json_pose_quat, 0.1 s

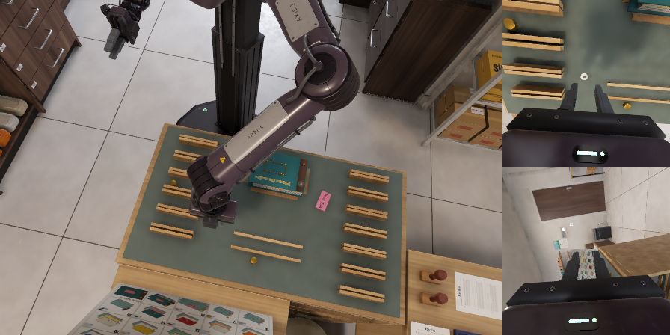R 289 -160 158, 90 41 -14, -15 0 -99, 26. L 447 415 85, 0 0 -100, -49 87 0, 32. Base. Camera 604 609 988, -34 -22 -91, -65 76 6
{"right": {"position": [0.289, -0.160, 0.158], "rotation": [0.561, -0.622, 0.428, -0.340], "gripper": 0.026}, "left": {"position": [0.447, 0.415, 0.085], "rotation": [0.000, -0.255, 0.967, 0.000], "gripper": 0.032}, "base": [0.000, 0.000, 0.000]}

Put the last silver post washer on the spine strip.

{"left": {"position": [0.447, 0.414, 0.081], "rotation": [0.001, -0.256, 0.967, 0.001]}}
